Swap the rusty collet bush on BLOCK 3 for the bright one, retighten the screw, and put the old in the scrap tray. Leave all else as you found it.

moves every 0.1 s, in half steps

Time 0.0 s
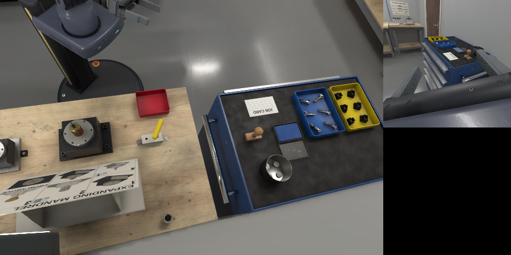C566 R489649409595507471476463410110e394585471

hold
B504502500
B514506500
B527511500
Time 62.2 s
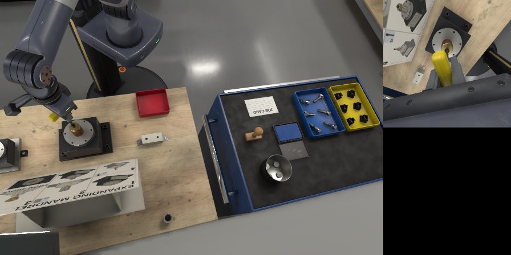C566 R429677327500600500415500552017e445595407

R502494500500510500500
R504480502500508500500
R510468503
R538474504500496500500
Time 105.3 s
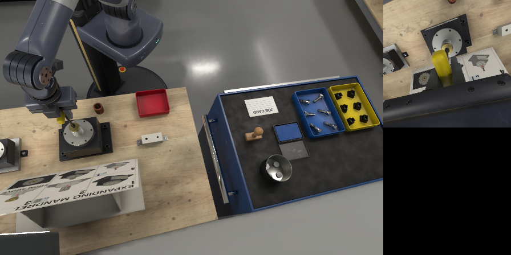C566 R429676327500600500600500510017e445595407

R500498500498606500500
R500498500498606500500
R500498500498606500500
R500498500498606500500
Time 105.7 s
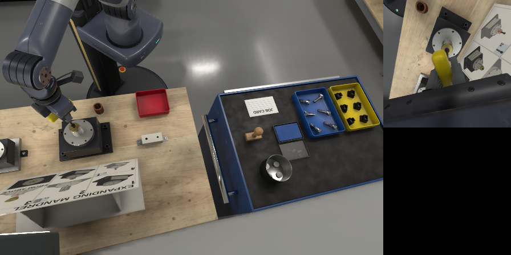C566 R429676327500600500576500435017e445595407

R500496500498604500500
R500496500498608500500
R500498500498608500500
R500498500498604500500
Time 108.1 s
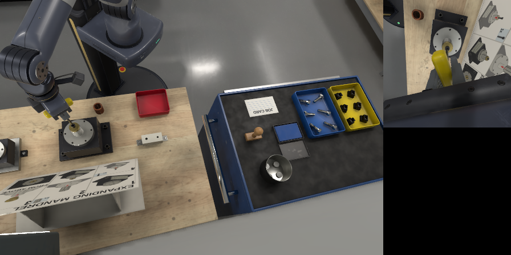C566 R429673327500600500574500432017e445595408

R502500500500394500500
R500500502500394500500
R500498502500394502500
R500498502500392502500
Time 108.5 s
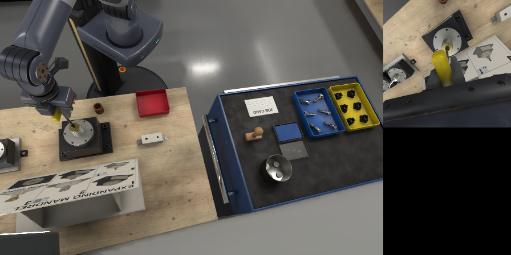C566 R429673327500600500600500506017e445595408

R502498502500394500500
R500498502500394500500
R500498500500394500500
R500500500500396502500
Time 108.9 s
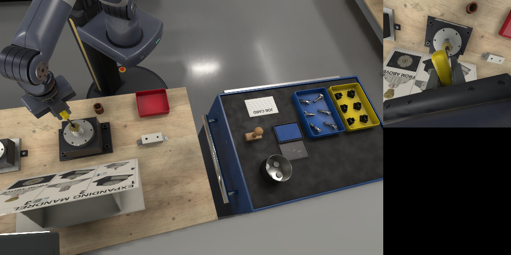C566 R429673327500600500565500576017e445594408

R500500502500394502500
R502498502502394500500
R502498502502392500500
R500500500500392500500
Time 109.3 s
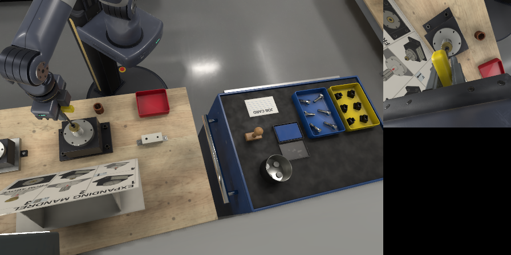C566 R429673327500600500491500600017e445595408

R500498502500392500500
R500498502500394500500
R502498500500400500500
R500500500500438500500
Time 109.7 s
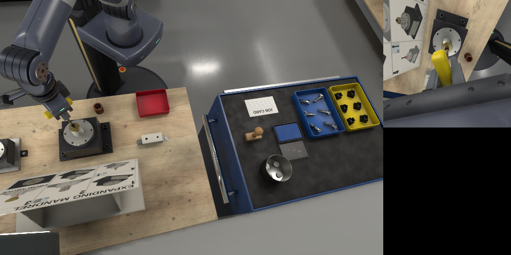C566 R429673327500600500423500563017e445595408

R500500502500478500500
hold
hold
R502506500
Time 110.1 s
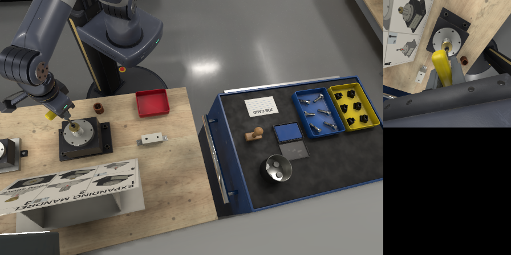C566 R429673327500600500417500556017e445595408

R502512500
R502512502
R500508502
R500506502
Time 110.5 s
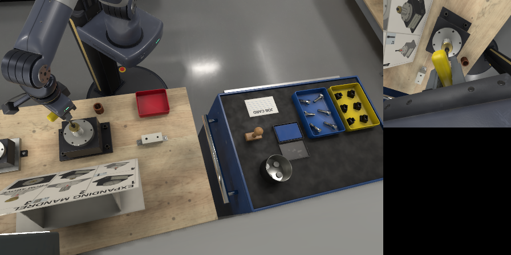C566 R429675327500600500417500556017e445595407

R500506502
hold
hold
hold
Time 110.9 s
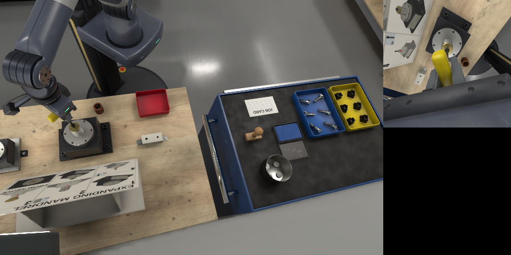C566 R429676327500600500417500556017e445595407

R500500502500544500500
R500500502500590500500
R500500502500608500500
R500500502500606500500
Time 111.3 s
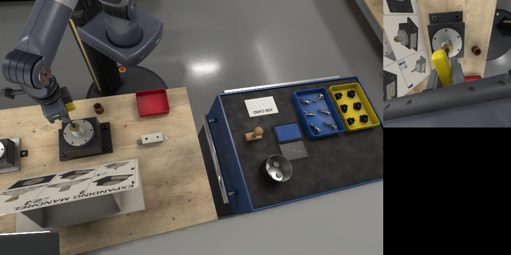C566 R429676327500600500466500594017e445595407

R500500502500610500500
R500500500500610500500
R500498500500608500500
R500498500500608500500
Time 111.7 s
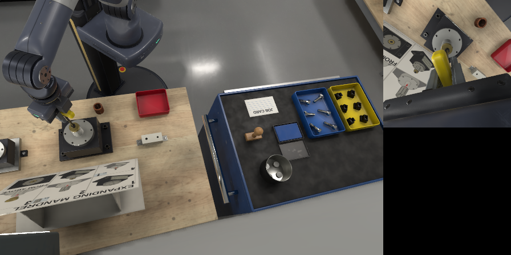C566 R429676327500600500546500589017e445595407

R500498502500610500500
R500498502500610500500
R500498502500608500500
R500498502500610500500
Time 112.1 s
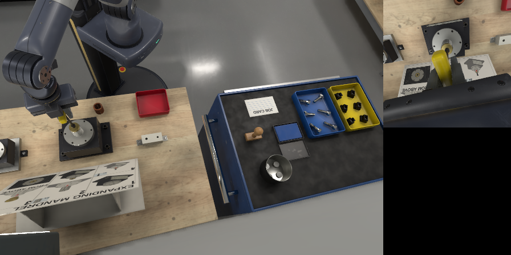C566 R429676327500600500596500527017e445595407

R500498502500608500500
R500498502500608500500
R500498502500608500500
R500498502500610500500
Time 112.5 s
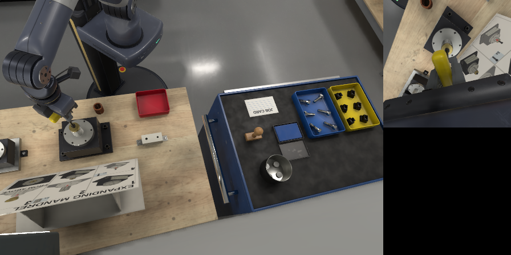C566 R429676327500600500586500449017e445595407

R500498502500608500500
R500498502500610500500
R500498502500610500500
R500498502500610500500
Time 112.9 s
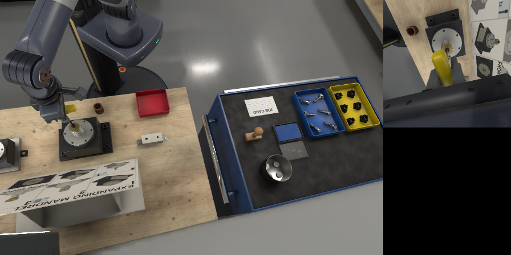C566 R429677327500600500520500402017e445595407

R500498502500608500500
R500498502500608500500
R500498502500608500500
R500498502500610500500
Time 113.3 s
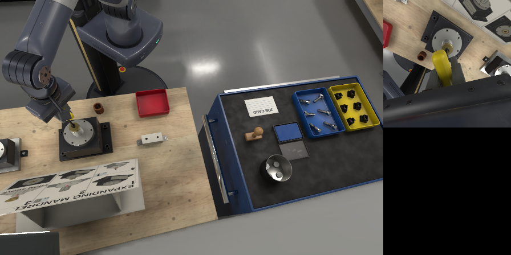C566 R429677327500600500442500418017e445595407

R502498502500608500500
R502496502500600500500
R500494502
R500490502500504500500
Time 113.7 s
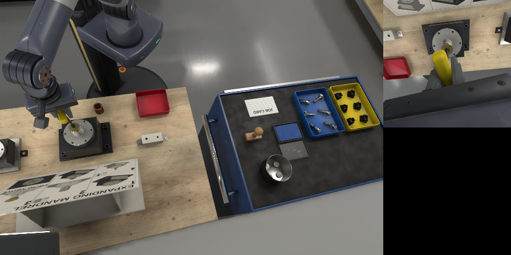C566 R429676327500600500409500459017e445595407

R500488502500490500500
R502490500500488502500
R502494500500454502500
R500498502500416500500
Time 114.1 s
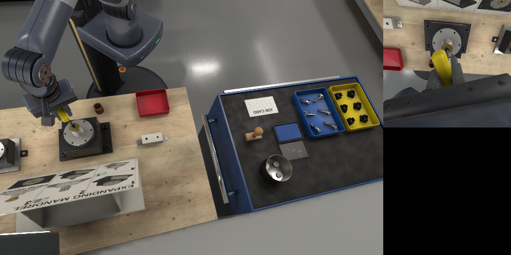C566 R429675327499600500423499436017e445595408

R500500502502398500500
R500498502502396500500
R502498500500394500500
R500498502500392500500
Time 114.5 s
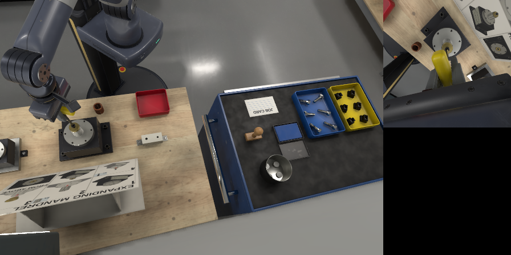C566 R429674327500600500492500400017e445595407

R500500502500392500500
R500500502500394500500
R500498500500394500500
R502498500500394500500
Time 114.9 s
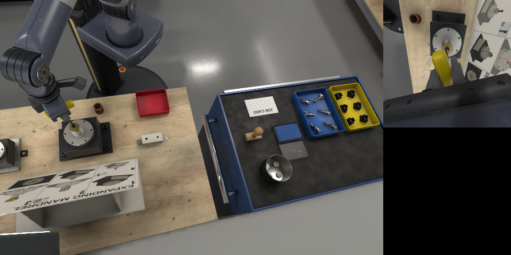C566 R429674327500600500566500425017e445595408

R502500502502392502500
R500500502502394502500
R500498502500392500500
R500498502500394500500
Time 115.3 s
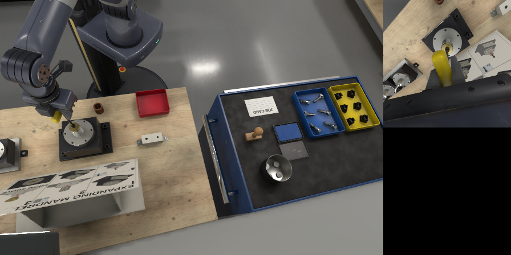C566 R429675327500600500600500496017e445595407

R502498502500394500500
R502498500500392500500
R500498500500394502500
R500500502500392502500
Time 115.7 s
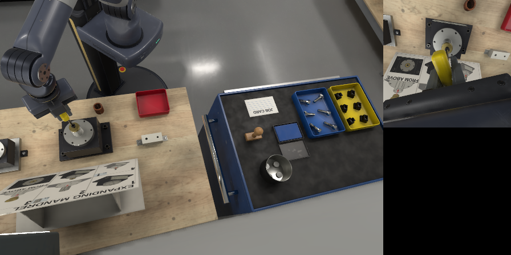C566 R429675327500600500572500569017e445595408

R500500502500394500500
R500498500500394500500
R500498500500394502500
R502498502500394502500
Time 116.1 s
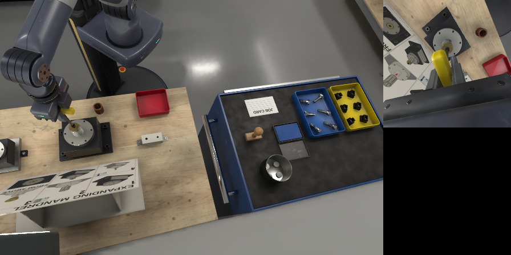C566 R429675327500600500500500600017e445595408

R502498502500394500500
R500498502502394500500
R500500502500392502500
R502500500500402500500
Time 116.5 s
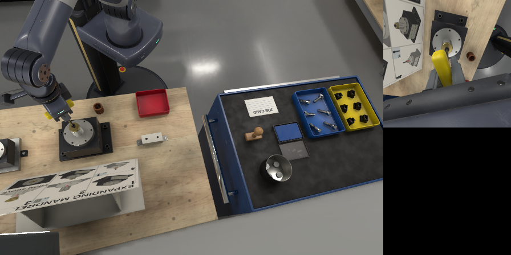C566 R429675327500600500428500570017e445595408

R502502500500440500500
R500504500500478500500
R500506502
R500506502
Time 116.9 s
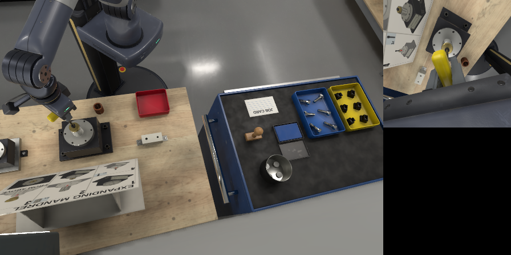C566 R429676327500600500417500555017e445595407

R500506502
R500504502
hold
hold
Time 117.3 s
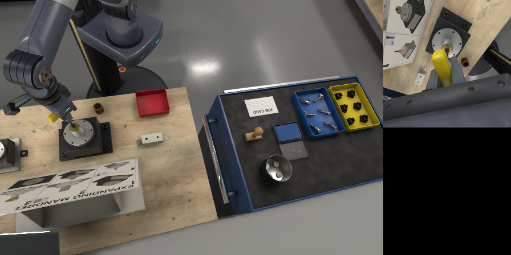C566 R429677327500600500417500556017e445595407

R500500502500544500500
R500500502500590500500
R500500502500608500500
R500500500500608500500
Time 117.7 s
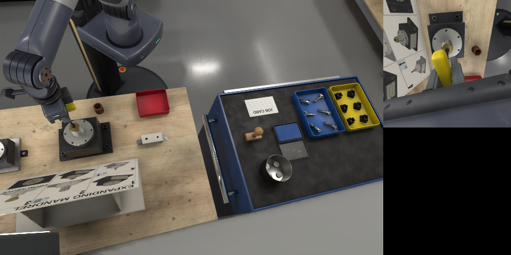C566 R429677327500600500466500594017e445595407

R500500500500610500500
R500500502500610500500
R500500502500606500500
R500498502500610500500
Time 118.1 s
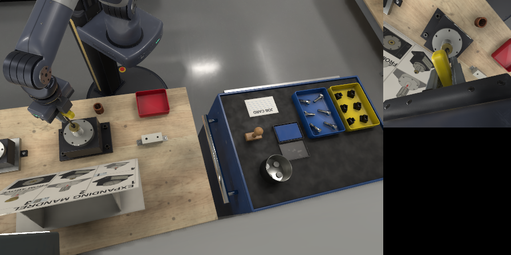C566 R429677327500600500546500589017e445595407

R500498502500608500500
R500498502500610500500
R500498502500610500500
R500498502500610500500
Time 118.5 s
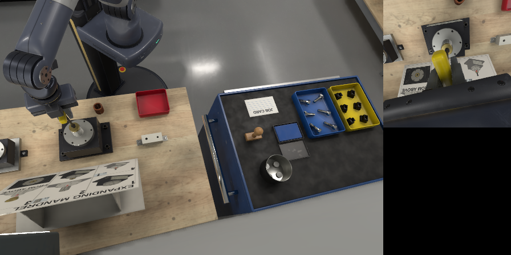C566 R429677327500600500596500527017e445595407

R500498502500608500500
R500498502500608500500
R500498502500608500500
R500498502500608500500
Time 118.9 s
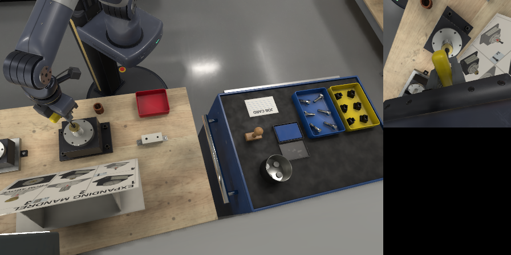C566 R429677327500600500585500448017e445595407

R500498502500608500500
R500498502500608500500
R500498502500608500500
R500498502500610500500
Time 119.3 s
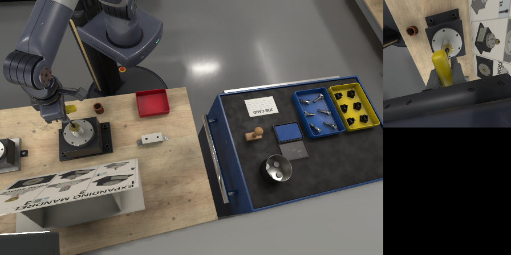C566 R429677327500600500520500402017e445595407

R500498502500608500500
R500498502500608500500
R500498502500610500500
R500498502500608500500
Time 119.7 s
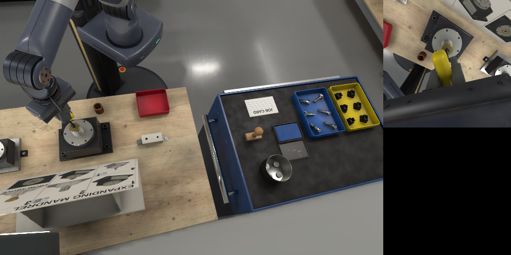C566 R429677327500600500442500419017e445595407

R500498502500608500500
R500496502500598500500
R500494502
R502490502500504502500
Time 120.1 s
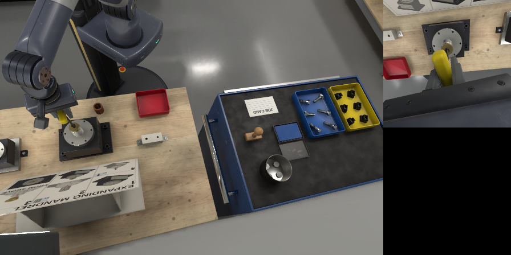C566 R429676327500600500409500459017e445595407

R502486502500490502500
R500490502500486500500
R500494500500454500500
R500498500500416500500
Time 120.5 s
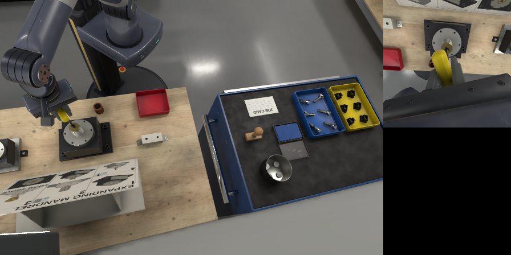C566 R429675327500600500423500436017e445595407

R502500502500398500500
R500500502500396500500
R500498500500392500500
R500498500500394500500
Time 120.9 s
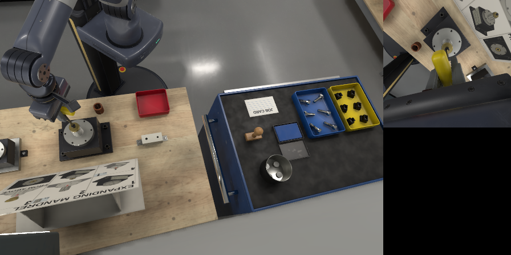C566 R429675327500600500492500400017e445595407

R502498502500394502500
R502498502500392502500
R502498502502392500500
R500500500502394500500
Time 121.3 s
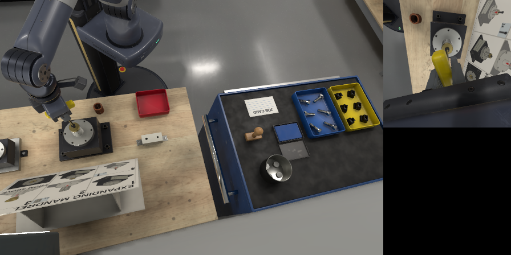C566 R429675327500600500566500425017e445595407

R500500500500394500500
R500498502500392500500
R500498502500394502500
R500498502500394502500
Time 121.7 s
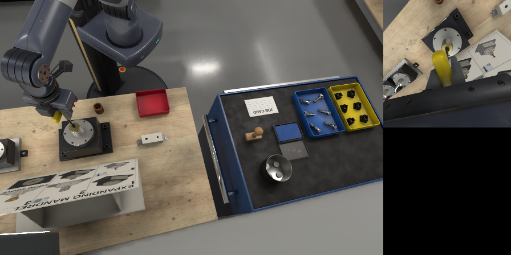C566 R429675327500600500600500495017e445595407

R502500502500394500500
R500500502502392500500
R500498500500394502500
R502498500500394502500
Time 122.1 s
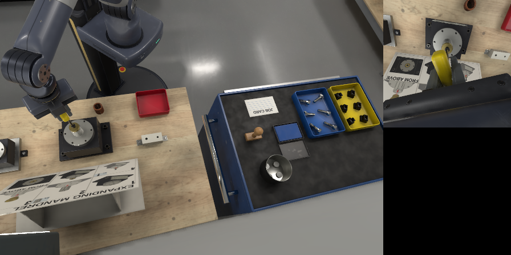C566 R429675327500600500573500569017e445595407

R502498502500394500500
R500500502502392500500
R500498502500396500500
R500498500500392500500
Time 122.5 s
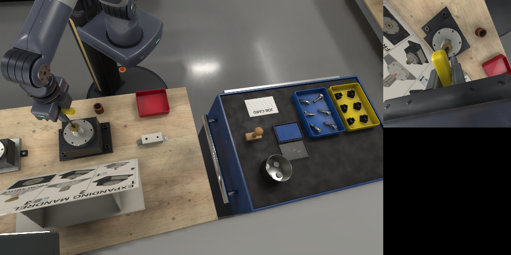C566 R429675327500600500501500600017e445595407

R500498502500394502500
R500500502500392502500
R502498502500394500500
R500500500500402500500
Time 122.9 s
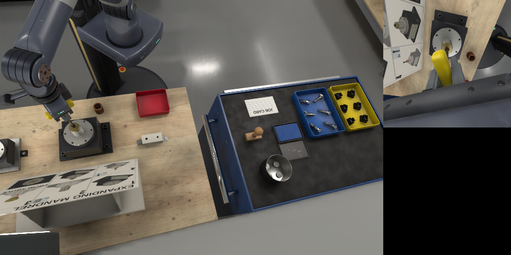C566 R429675327500600500428500570017e445595408

R500502500500440500500
R500504502500480500500
R502506502500496500500
R502506502
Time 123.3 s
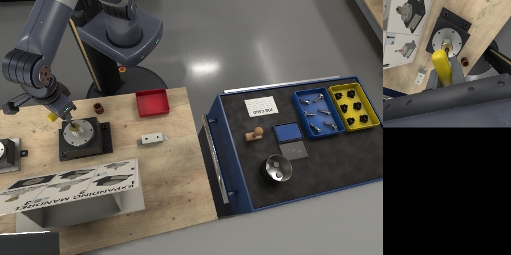C566 R429676327500600500417500556017e445595407

R500506500
R500504500
R500502502
hold
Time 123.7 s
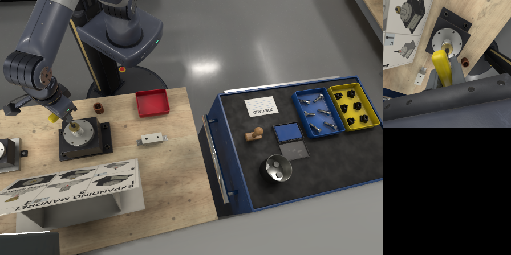C566 R429677327500600500417500556017e445595407

hold
hold
R500498502500544500500
R500498502500590500500
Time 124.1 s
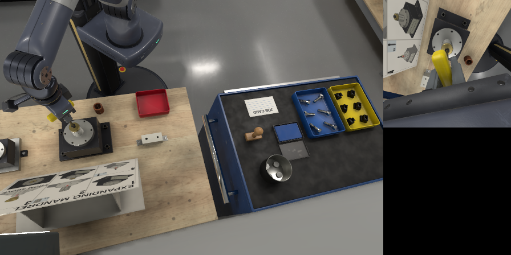C566 R429677327500600500432500573017e445595407

R500498502500608500500
R500498500500608500500
R500498500500608500500
R500498502500610500500
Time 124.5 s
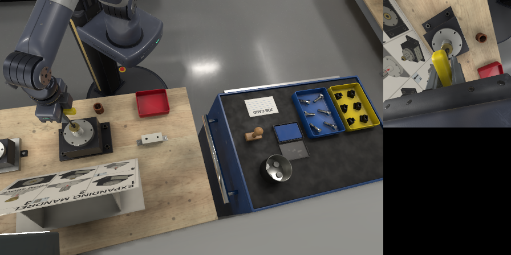C566 R429677327500600500507500600017e445595407

R500498502500610500500
R500498502500608500500
R500498502500610500500
R500498502500610502500
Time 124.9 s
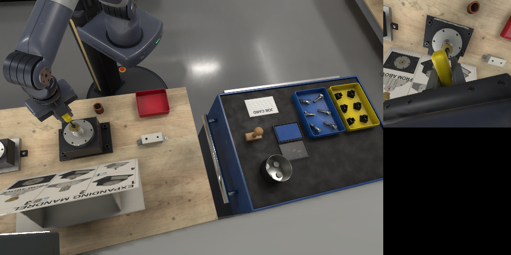C566 R429677327500600500577500563017e445595407

R500498502500608502500
R500498502500610500500
R500498502500608500500
R500498502500608500500
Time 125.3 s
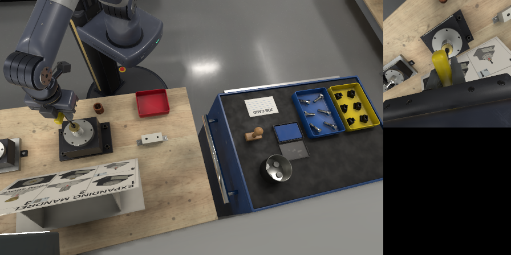C566 R429677327500600500599500486017e445595407

R500498502500610500500
R500498502498608500500
R500498502500608500500
R500498502500606500500
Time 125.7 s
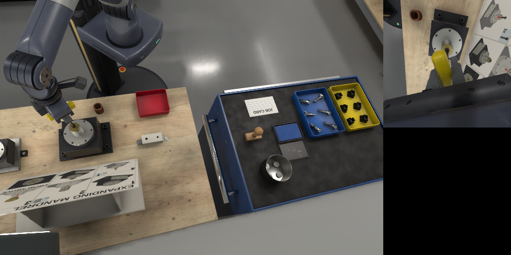C566 R429677327500600500558500418017e445595407

R500498502500608500500
R500498502500608500500
R500498502500608500500
R500498502500610500500
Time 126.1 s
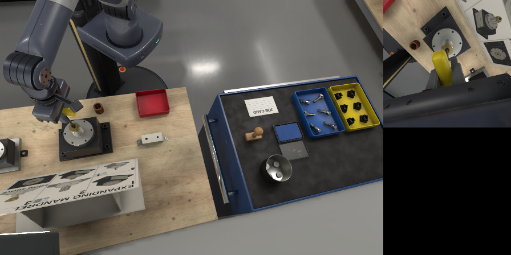C566 R429677327500600500479500402017e445595407

R500498502500608502500
R500498502500608502500
R500498502500608500500
R500496502498598500500
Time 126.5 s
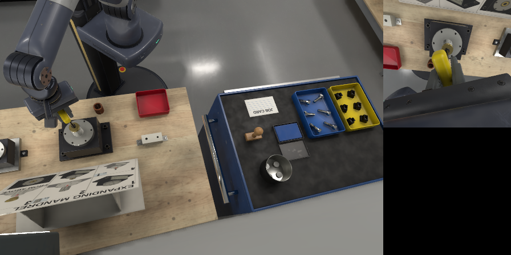C566 R429677327500600500415500447017e445595407

R500492502
R500488502500506502500
R500488502500490500500
R502492500500486500500
